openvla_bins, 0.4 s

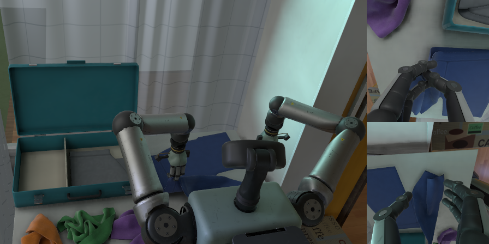R 355 161 1734, -12 80 59, 28 60 -75, 68, tips 0 -43 146, 23 41 148, 0 43 148, -23 38 148. L -39 228 1670, -11 80 59, -28 -60 75, 0, tips 0 -2 140, 23 8 140, 0 -16 149, -23 8 141. Base. Camera 1320, 13 -80 -59

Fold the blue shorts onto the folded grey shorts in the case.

116 156 132 128 128 128 153 128 129 128 128 129 128 128 128 128 128 130 128 128 128 128 128 128 128 0 128 128 128 128 128 128 128 128 128 128 128 128 128 128 128
